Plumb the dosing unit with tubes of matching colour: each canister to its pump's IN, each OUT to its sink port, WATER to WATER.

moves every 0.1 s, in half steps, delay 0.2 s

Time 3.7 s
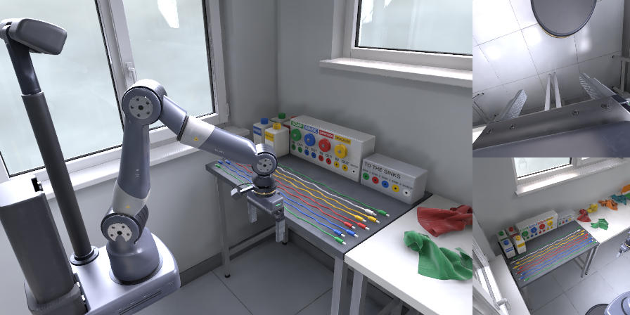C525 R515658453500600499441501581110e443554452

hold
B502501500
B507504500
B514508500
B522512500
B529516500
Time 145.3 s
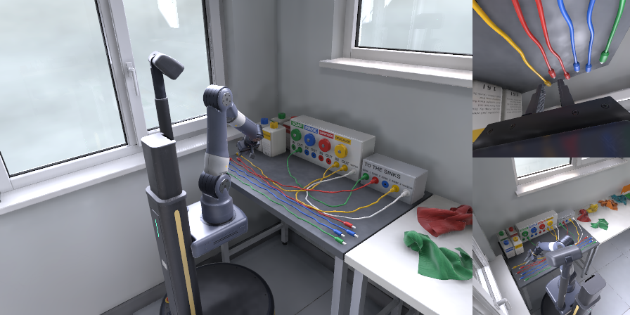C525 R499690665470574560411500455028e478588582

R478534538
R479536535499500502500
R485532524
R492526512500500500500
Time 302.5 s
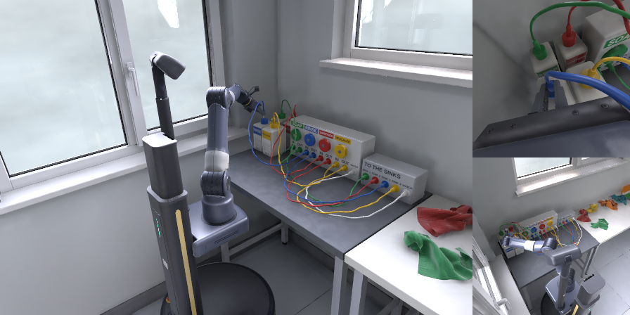C525 R532649710565567537549500413014e476595606

R482484463
R489490477
R494494489
R497496492
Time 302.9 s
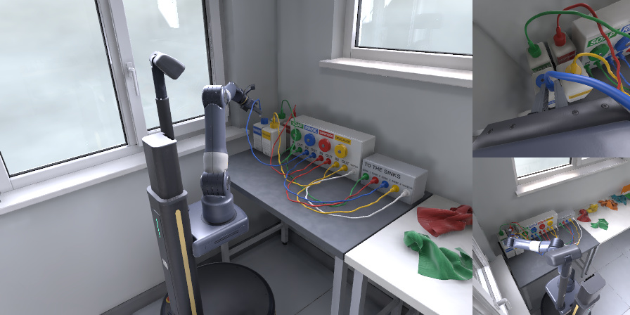C525 R527644701565566537550500413014e473591596

R500498496
hold
hold
hold
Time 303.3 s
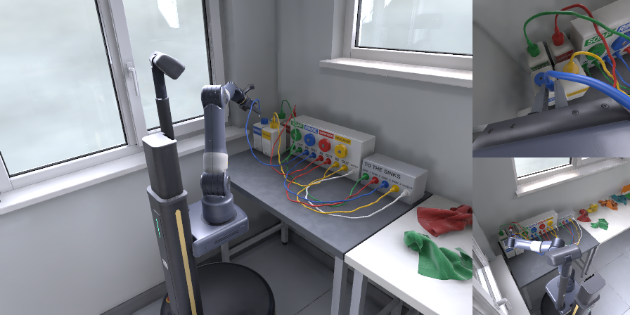C525 R526643699565567537549500413014e473590595

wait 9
R505502504
R509504513
R515510525
R521514536
R524518542
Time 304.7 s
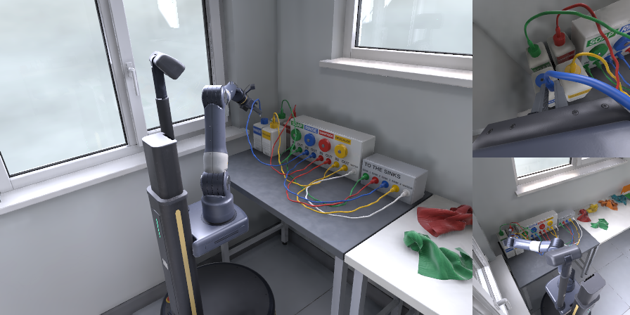C525 R527644701565567537549500413014e473591597

R524518542
R520516533
R515516525
R509514513
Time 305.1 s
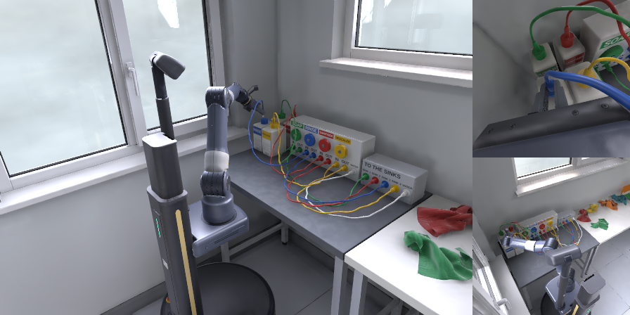C525 R532648711565567536549500413014e476595606

R505514504
R501512498
R499512497499500502500
R499512497
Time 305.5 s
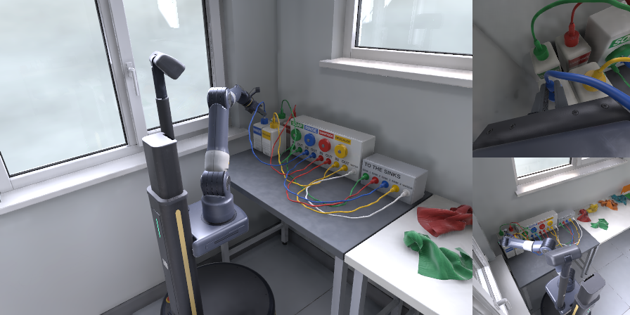C525 R534652714565567537549500413014e477597610

R501512498
hold
hold
R503512499
